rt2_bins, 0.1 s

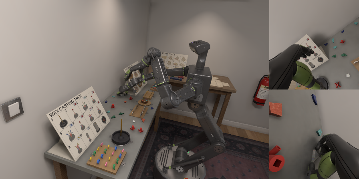R 695 -40 -1, 27 -38 -88, 82 57 1, 25, tips 17 19 107, 16 74 108, 6 43 74, -10 40 66, -22 39 60. L 428 391 360, 1 0 -100, -100 -1 -1, 96, tips 15 12 123, 21 -106 124, 4 -106 125, -13 -107 122, -28 -104 102. Base. Camera 125 1364 736, 27 -88 -40, -94 -33 7

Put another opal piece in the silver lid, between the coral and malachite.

0 128 128 128 128 128 128 201 128 131 128 128 124 128 128 128 128 128 128 128 128 128 128 128 128 128 128 128 128 0 128 128 128 128 128 128 128 128 128 128 128 128 128 128 128 128 128 128
